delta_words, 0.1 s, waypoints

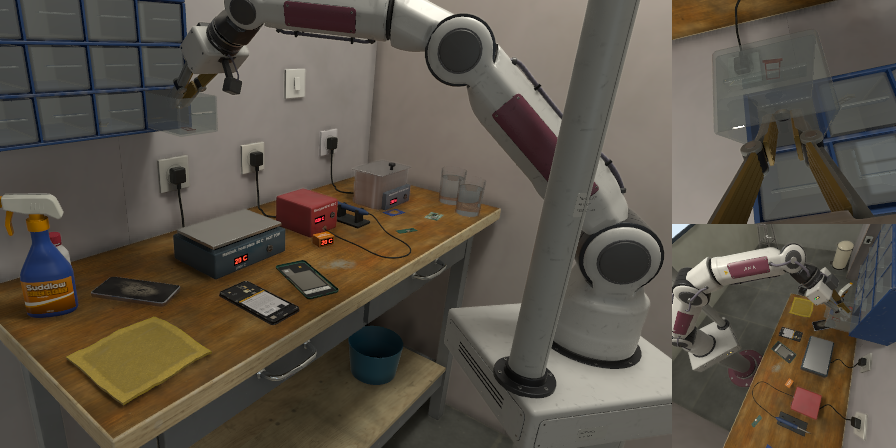R -301 141 996, -59 64 48, -63 0 -78, 17. Camera 1354, 2 37 93, 100 -5 0

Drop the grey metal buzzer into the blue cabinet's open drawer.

R left 2 down 5 away 2 tipaway 0 close 9
